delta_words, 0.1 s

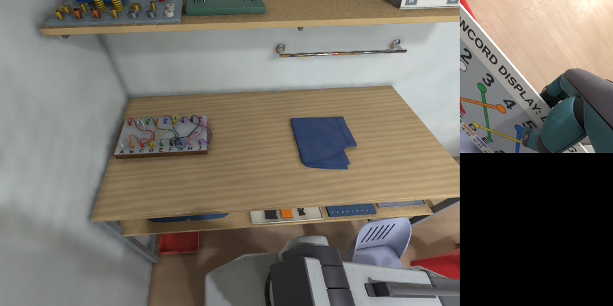R 836 1077 54, -14 88 45, 30 48 -83, 25, tips 15 28 122, 21 67 123, 4 68 123, -12 69 120, -28 71 108. Base. Head -5 53. Camera 1606, 0 80 60, 100 0 0

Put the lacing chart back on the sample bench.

R down 9 away 4 tipaway 0 open 1t500499500i500501500m500500500r500500500l500499500 B500500500
